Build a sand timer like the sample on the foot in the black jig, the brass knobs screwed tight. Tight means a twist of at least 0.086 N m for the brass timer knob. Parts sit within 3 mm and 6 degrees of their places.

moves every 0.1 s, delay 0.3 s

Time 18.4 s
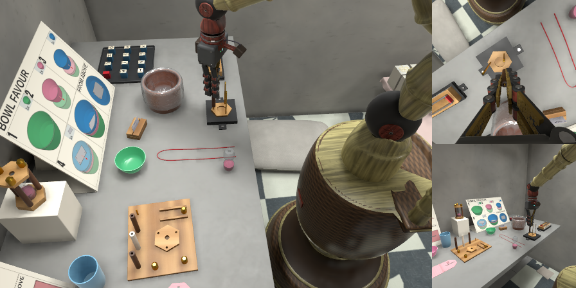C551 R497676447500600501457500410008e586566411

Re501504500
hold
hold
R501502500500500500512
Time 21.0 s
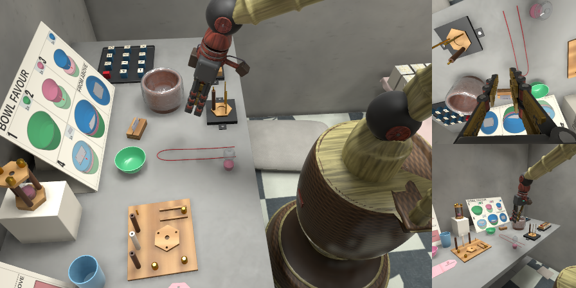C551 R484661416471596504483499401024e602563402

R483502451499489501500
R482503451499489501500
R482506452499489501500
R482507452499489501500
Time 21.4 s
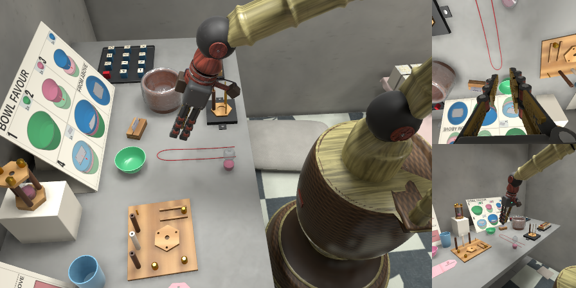C551 R475661395466594500500500400024e597564400

R482508452498490502500
R482509452498491502500
R483511454499491503500
R484512456499491503500
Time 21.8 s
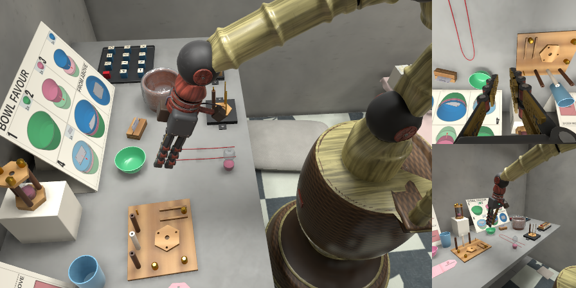C551 R466663371466594494518500402024e585566395

R487510465499493502500
R490507476498495502500
R496504489
Re499508499
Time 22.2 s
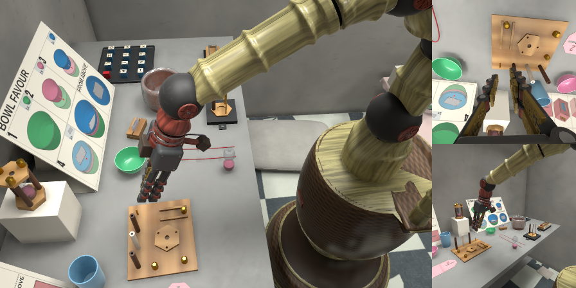C551 R459667353464593490529501404024e577568390

R501500501
R500501501500500500500
R500501501
hold
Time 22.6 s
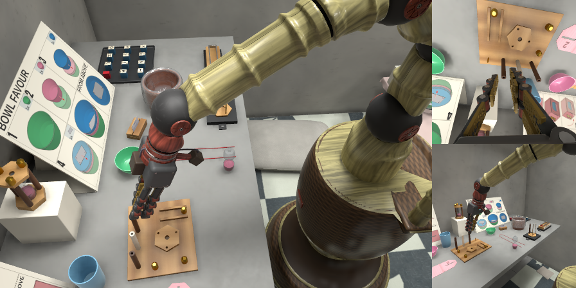C551 R456669346463592487533500406024e574571388

R501502501
R497510500
R493519499
R491523499
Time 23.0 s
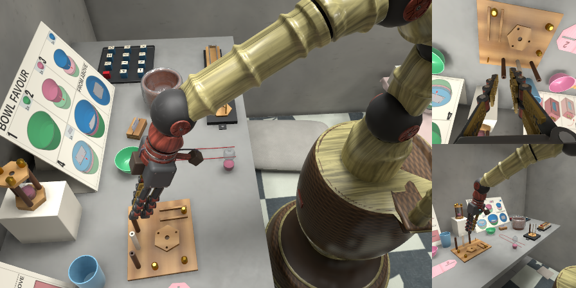C551 R456669346464592487533500406024e574571388

R492521499
R495518499
R496514499
R498508499
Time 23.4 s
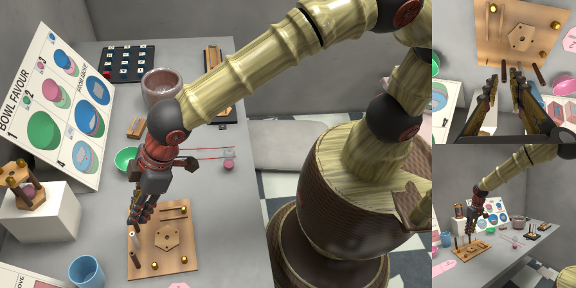C551 R453677345464592487533500406024e568574386

hold
R501500501
R501500502500500500476
Re502504501
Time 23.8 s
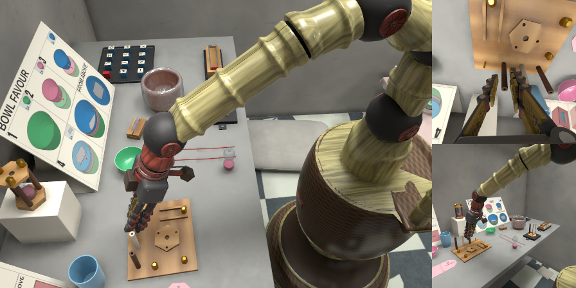C551 R451682344464592487533500406024e566576385

hold
hold
hold
hold
